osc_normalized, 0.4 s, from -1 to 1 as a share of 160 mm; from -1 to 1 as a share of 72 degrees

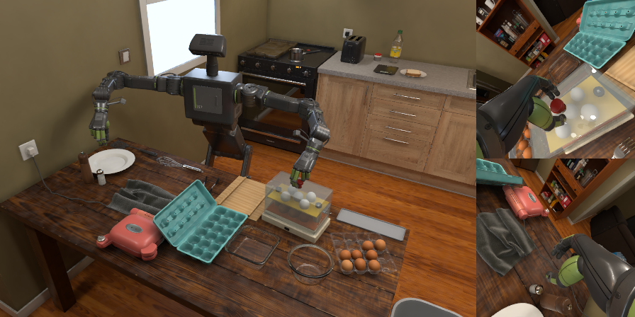R 508 -359 1044, 1 0 -100, 95 30 1, 36, tips 15 21 124, 24 72 125, 6 72 125, -10 41 66, -21 39 60. L 472 573 997, 2 0 -100, -93 37 -2, 43, tips 15 -18 124, 24 -76 126, 6 -76 126, -10 -41 61, -22 -40 56. Base. Camera 1808 750 1910, -81 -27 -52, -32 95 1

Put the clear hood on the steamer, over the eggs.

[0.000, 0.000, 0.000, 0.000, 0.000, 0.000, 0.25, 0.000, 0.000, 0.000, 0.000, 0.000, 0.000, 0.000, 0.000, 0.000, 0.000, 0.000, 0.000, 0.000, 0.000, 0.000, 0.000, -0.001, 0.021, 0.000, 0.000, 0.000, 0.14, 0.000, 0.000, 0.000, 0.000, 0.000, 0.000, 0.000, 0.000, 0.000, 0.001, -0.004, 0.028, 0.000, 0.000, 0.000, 0.000, 0.000, 0.000]
